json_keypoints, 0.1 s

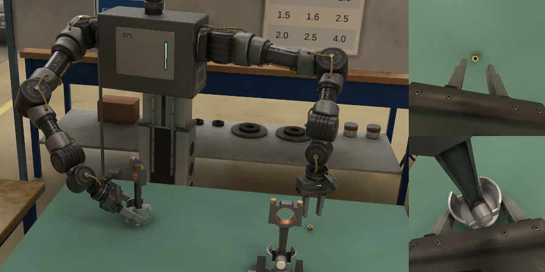R 452 97 33, -35 74 -57, 90 43 0, 80. L 331 636 67, 0 0 -100, 54 -84 0, 37. Camera 1977 725 969, -89 -24 -38, -28 96 4
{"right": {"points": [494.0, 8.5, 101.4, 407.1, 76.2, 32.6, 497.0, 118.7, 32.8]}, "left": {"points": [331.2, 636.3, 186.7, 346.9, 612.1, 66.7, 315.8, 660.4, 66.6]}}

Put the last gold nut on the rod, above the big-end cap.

{"right": {"points": [494.0, 8.7, 101.4, 413.0, 79.2, 32.7, 490.9, 116.1, 32.8]}, "left": {"points": [328.4, 636.8, 161.4, 344.9, 613.1, 41.4, 312.1, 660.4, 41.3]}}
